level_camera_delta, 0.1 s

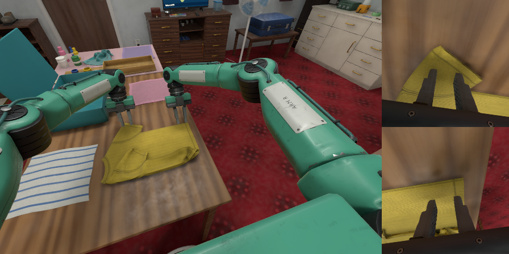R -43 531 556, 15 88 -46, 95 0 31, 26. L -299 536 544, 6 97 -25, 95 1 30, 26. Base. Head -18 46. Camera 570, 0 72 69, 100 0 0

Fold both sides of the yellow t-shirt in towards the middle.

R500500500 L500500499 B500500500
